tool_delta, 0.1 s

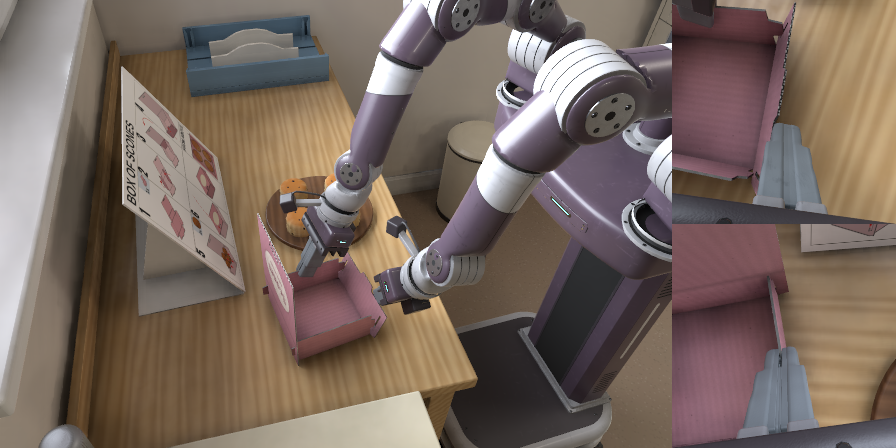R -49 747 640, -40 90 -18, -40 1 92, 1. L 84 745 577, -37 84 39, 90 21 39, 0. Base. Camera 803, 0 70 71, 100 -1 0

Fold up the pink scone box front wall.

R498500502500500499499 L501482502501500500500 B500500500
